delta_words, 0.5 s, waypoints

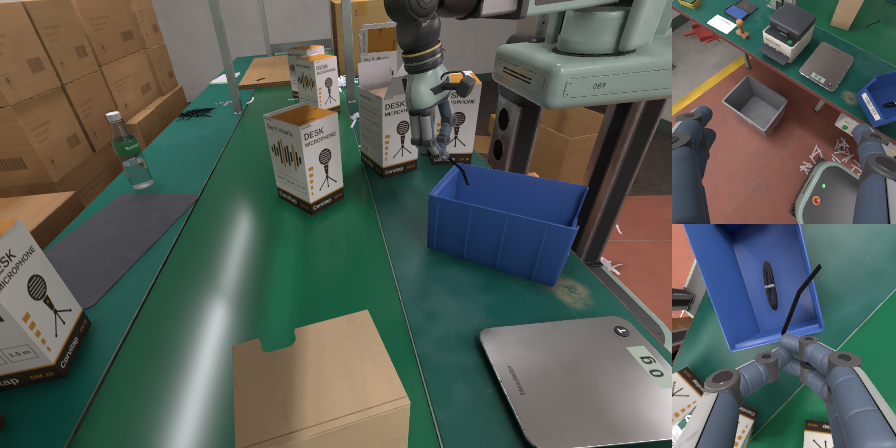R 164 266 604, 25 97 2, -73 20 -66, 0, tips 0 -1 143, 12 4 147, -12 4 146. L 705 108 338, -56 74 -38, -58 -2 81, 126, tips 0 75 145, 12 -74 147, -12 -74 147. Camera 1210, -5 56 83, 100 8 0

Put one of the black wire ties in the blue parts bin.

R right 92 down 70 near 18 tipnear 7 ccw 13 tipright 6t500521486i500479488m500481489 L right 0
